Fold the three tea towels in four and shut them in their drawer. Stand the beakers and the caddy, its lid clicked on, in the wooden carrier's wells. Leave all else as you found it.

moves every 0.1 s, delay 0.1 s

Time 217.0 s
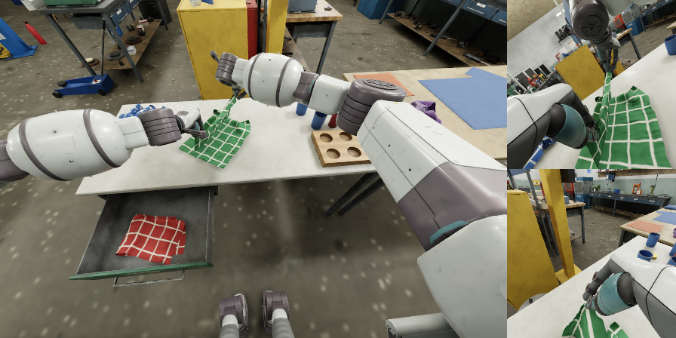C556 R479625442465587533579508561000t522555653i533566655m506561655e569567340 L446625375500597523501523403000t523447653i529432656m506438654e346561276

R522527489498499500500 L520528490498500500500
R521529490 L519529490498500500500
R520529491498499500500 L519530490498500500500e512516510
R520529491 L517531491498500500500e512515510
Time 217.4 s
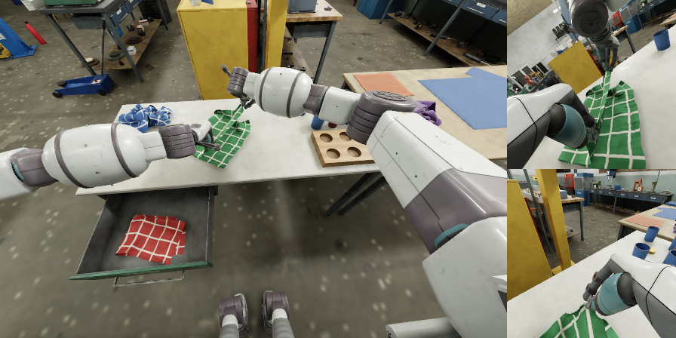C556 R487637438464588531578510562000t522555653i533566655m506561655e577573337 L454636371500598521501521402000t523447653i529432656m506438654e351568280

R520527491498499499500 L516531492498500500500e512516509
R518528492 L513530492e511517506
R514523494498500500500 L511526494498501500500
R511517496e507504496 L508519496
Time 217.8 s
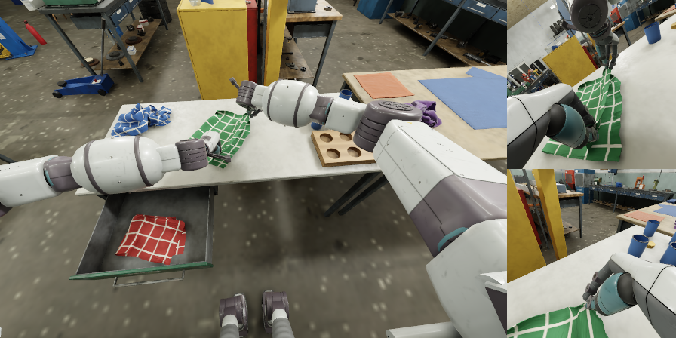C556 R494647435465589529577511563000t522555653i533566655m506561655e583577334 L460648367500598519501519402000t523447653i529432656m506438654e355575284

R509512497 L506515497
R505506499 L503508498
hold
hold
